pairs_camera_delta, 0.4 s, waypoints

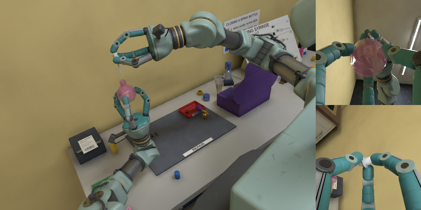R -109 -136 589, -96 28 -1, -24 -81 53, 12, tips 0 -18 147, 11 6 147, -10 6 146. L -91 -28 649, -22 -83 -51, -1 52 -85, 43, tips 0 29 146, 26 -15 146, -25 -14 146. Base. Camera 668, -14 -82 -56

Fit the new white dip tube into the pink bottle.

R: position x=+2 y=+10 z=+0 rotation rx=+2.2 ry=-1.9 rz=+1.4 grip=-11 thumb thumb_x=+0 thumb_y=+12 thumb_z=-6 index index_x=-9 index_y=-9 index_z=-5 middle middle_x=+10 middle_y=-8 middle_z=-6 | L: position x=+0 y=+0 z=+0 grip=-15 thumb thumb_x=+0 thumb_y=-21 thumb_z=-9 index index_x=-27 index_y=+16 index_z=-15 middle middle_x=+28 middle_y=+16 middle_z=-16 | base forward=+0 left=+0 turn_left=+0.0
